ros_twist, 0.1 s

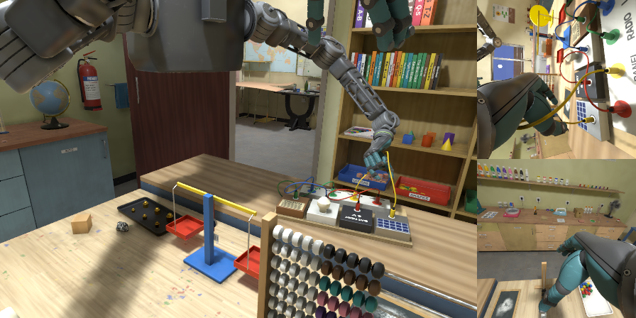R 616 -205 565, 10 44 -89, 98 -19 1, 96, tips 15 -12 123, 21 106 124, 4 106 125, -13 107 122. L 452 439 167, 66 -27 -70, 35 93 -3, 26, tips 15 -19 124, 15 -75 125, 7 -43 74, -10 -40 66. Base. Camera 801 -549 539, -69 64 -33, 68 74 2

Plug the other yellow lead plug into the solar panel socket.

right_twist: {linear: {x: 0.000, y: 0.000, z: 0.000}, angular: {x: 0.00, y: 0.00, z: 0.00}}
right_gripper: {position: 0.096}
right_thumb: {thumb_x: 0.000, thumb_y: 0.000, thumb_z: 0.000}
right_index: {index_x: 0.000, index_y: 0.000, index_z: 0.000}
right_middle: {middle_x: 0.000, middle_y: 0.000, middle_z: 0.000}
right_ring: {ring_x: 0.000, ring_y: 0.000, ring_z: 0.000}
left_twist: {linear: {x: -0.096, y: 0.029, z: 0.153}, angular: {x: 0.00, y: 0.00, z: 0.00}}
left_gripper: {position: 0.025}
left_thumb: {thumb_x: 0.000, thumb_y: 0.000, thumb_z: 0.000}
left_index: {index_x: 0.000, index_y: 0.000, index_z: 0.000}
left_middle: {middle_x: 0.000, middle_y: 0.000, middle_z: 0.000}
left_ring: {ring_x: 0.000, ring_y: 0.000, ring_z: 0.000}
cmd_vel: {linear: {x: 0.000, y: 0.000}, angular: {z: 0.00}}
